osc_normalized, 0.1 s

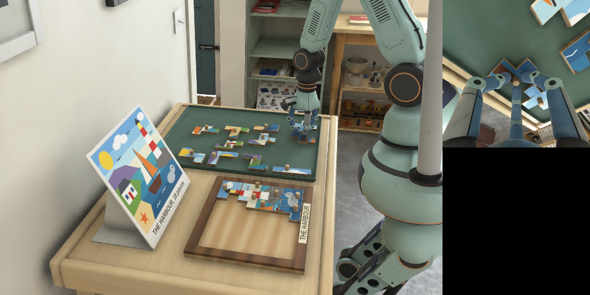R 284 -104 30, 0 0 -100, 42 -91 0, 22, tips 0 -19 146, 16 9 147, -16 10 146. Base. Camera 8 1284 729, 33 -81 -48, -93 -38 -1

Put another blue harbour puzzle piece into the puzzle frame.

[0.000, 0.000, 0.000, 0.000, 0.000, 0.000, 0.71, 0.000, 0.013, 0.000, -0.015, -0.006, -0.001, 0.009, -0.006, 0.000, 0.000, 0.000, 0.000]
